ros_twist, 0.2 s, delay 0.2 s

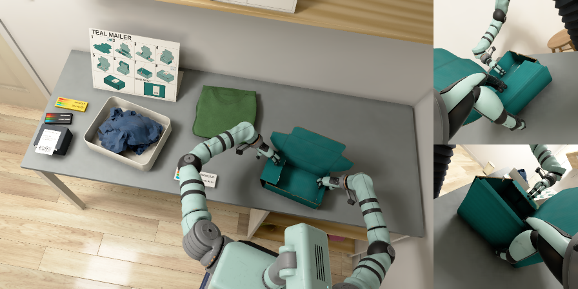R 553 -139 17, 0 10 -100, 1 100 10, 5, tips 13 27 104, 17 45 106, 4 45 106. L 548 131 79, 0 -21 -98, 2 98 -21, 71, tips 13 2 104, 18 -81 105, 4 -81 105. Base. Camera -124 168 1496, 41 13 -90, 39 -92 5

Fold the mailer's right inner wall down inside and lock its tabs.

right_twist: {linear: {x: 0.002, y: -0.001, z: 0.002}, angular: {x: 0.44, y: -0.04, z: 0.00}}
right_gripper: {position: 0.003}
right_thumb: {thumb_x: -0.001, thumb_y: -0.007, thumb_z: 0.002}
right_index: {index_x: 0.003, index_y: 0.010, index_z: 0.003}
right_middle: {middle_x: 0.000, middle_y: 0.000, middle_z: 0.000}
left_twist: {linear: {x: 0.000, y: 0.000, z: 0.000}, angular: {x: 0.00, y: 0.00, z: 0.00}}
left_gripper: {position: 0.056}
left_thumb: {thumb_x: 0.000, thumb_y: 0.000, thumb_z: 0.000}
left_index: {index_x: 0.000, index_y: 0.000, index_z: 0.000}
left_middle: {middle_x: -0.003, middle_y: 0.007, middle_z: 0.000}
cmd_vel: {linear: {x: 0.000, y: 0.000}, angular: {z: 0.00}}
